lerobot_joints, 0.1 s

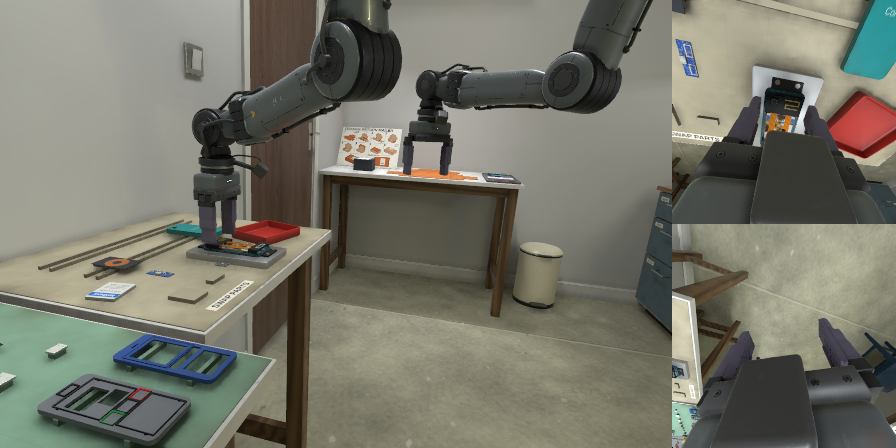R joints 8 -4 -12 89 -14 -98 27, 462 -120 165, 0 0 -100, 0 -100 0, 94. L joints -4 -8 27 87 29 -79 3, 335 397 46, 0 0 -100, 86 -51 0, 63. Torso joints 647. Base. Camera -489 376 268, 94 -26 -24, -25 -97 4
{"right_j1.pos": 7.6, "right_j2.pos": -3.6, "right_j3.pos": -12.5, "right_j4.pos": 89.2, "right_j5.pos": -14.1, "right_j6.pos": -97.6, "right_j7.pos": 26.8, "right_grip.pos": 100, "left_j1.pos": -3.5, "left_j2.pos": -8.1, "left_j3.pos": 27.3, "left_j4.pos": 86.9, "left_j5.pos": 28.9, "left_j6.pos": -78.5, "left_j7.pos": 3.2, "left_grip.pos": 67, "t1.pos": 647.5, "forward.pos": 0.0, "left.pos": 0.0, "turn_left.pos": 0.0}

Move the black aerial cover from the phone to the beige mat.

{"right_j1.pos": 7.6, "right_j2.pos": -3.6, "right_j3.pos": -12.5, "right_j4.pos": 89.2, "right_j5.pos": -14.1, "right_j6.pos": -97.6, "right_j7.pos": 26.8, "right_grip.pos": 100, "left_j1.pos": -2.9, "left_j2.pos": -8.5, "left_j3.pos": 28.4, "left_j4.pos": 85.2, "left_j5.pos": 28.1, "left_j6.pos": -77.0, "left_j7.pos": 3.1, "left_grip.pos": 67, "t1.pos": 647.5, "forward.pos": 0.0, "left.pos": 0.1, "turn_left.pos": 0.0}
